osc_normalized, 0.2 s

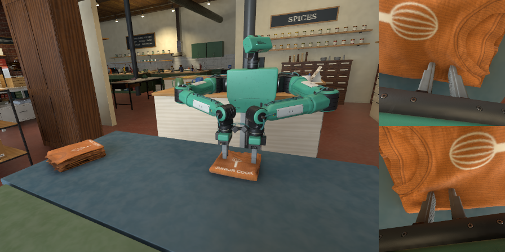R 680 -65 28, 0 0 -100, 100 0 0, 24. L 685 66 24, 0 -1 -100, -100 0 0, 24. Base. Camera 1552 101 459, -89 -35 -30, -35 93 -5

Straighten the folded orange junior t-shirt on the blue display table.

[-0.007, 0.000, 0.000, 0.000, 0.000, 0.000, 0.56, -0.007, 0.003, -0.002, 0.000, 0.000, 0.000, 0.56, 0.000, 0.000, 0.000]
